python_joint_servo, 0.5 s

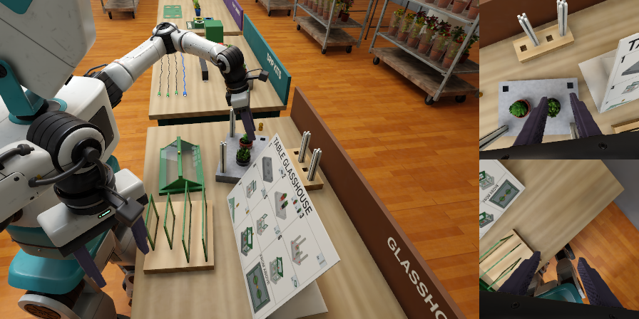R joints 146 53 -110 124 130 -94 101, 301 -209 302, 0 0 -100, -57 -82 0, 72. L joints 124 69 -115 112 -89 81 -134, 476 353 198, 29 2 -96, 9 -100 0, 41. Torso joints 390. Base. Camera 522 -442 768, -8 75 -66, 99 13 3
right.servo_j([2.542, 0.924, -1.926, 2.173, 2.277, -1.639, 1.770])
right.gripper.move(0.072)
left.servo_j([2.157, 1.212, -2.000, 1.948, -1.549, 1.407, -2.335])
left.gripper.move(0.041)
torso.move(0.390)
base.move(0.000, 0.000, 0.000)

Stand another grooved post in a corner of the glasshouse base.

right.servo_j([2.541, 0.925, -1.927, 2.174, 2.276, -1.638, 1.769])
left.servo_j([2.011, 0.945, -1.982, 1.405, -1.499, 1.320, -2.497])
